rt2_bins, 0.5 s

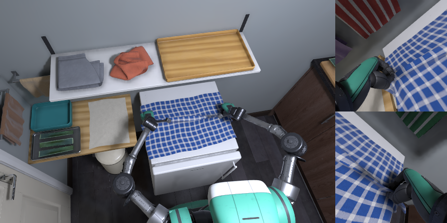R 660 -241 26, 0 1 -100, 100 1 0, 0, tips 14 33 125, 21 47 124, 4 50 124, -13 47 122, -27 48 109. L 665 231 74, 0 0 -100, -100 1 0, 0, tips 18 -51 119, 21 -60 127, 4 -50 123, -12 -49 122, -28 -51 109. Base. Camera 57 301 1360, 45 -13 -88, -20 -98 4

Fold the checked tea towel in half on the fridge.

0 126 128 151 128 128 128 255 128 128 128 128 128 128 128 128 128 128 128 128 128 128 128 128 128 128 128 128 128 255 128 127 128 128 129 128 128 128 128 128 128 128 128 128 128 128 128 128
